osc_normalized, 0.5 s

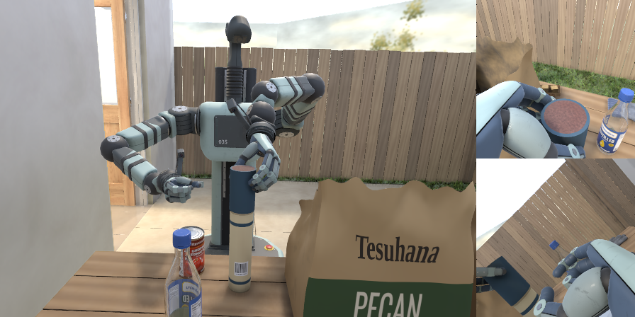R 625 -61 184, 46 88 12, 88 -48 7, 8, tips 15 24 91, 15 54 91, 5 37 62, -8 34 55. L 718 46 238, 51 -55 -66, -73 -69 0, 45, tips 12 -8 104, 18 -66 105, 3 -66 105, -11 -63 102. Camera 1269 41 408, -97 -1 -23, -2 100 2

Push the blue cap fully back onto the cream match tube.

[0.000, 0.000, 0.000, 0.000, 0.000, 0.000, 0.79, 0.000, 0.000, 0.000, 0.000, 0.000, 0.000, 0.000, 0.000, 0.000, 0.000, 0.000, 0.000, 0.002, 0.001, -0.066, 0.000, 0.000, 0.000, 0.25, 0.000, 0.000, 0.000, 0.000, 0.000, 0.000, 0.000, 0.000, 0.000, 0.000, 0.000, 0.000]
